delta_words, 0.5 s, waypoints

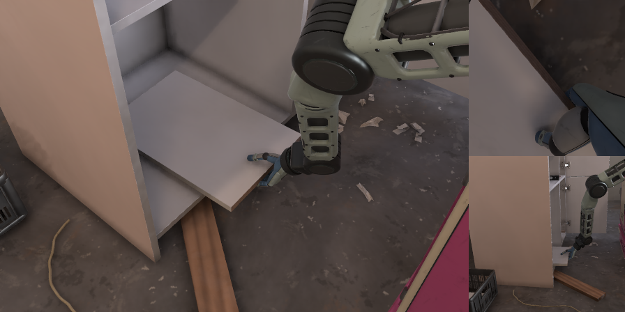R 42 922 801, -87 15 48, 12 99 -9, 12, tips 10 31 103, 14 55 104, 2 55 105, -11 56 102, -24 57 92. Camera 1000, 0 75 66, 100 0 0

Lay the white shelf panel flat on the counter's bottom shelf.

R left 6 down 10 near 8 tipaway 0 open 6t500497500i499503500m499503500r500503500l500504500
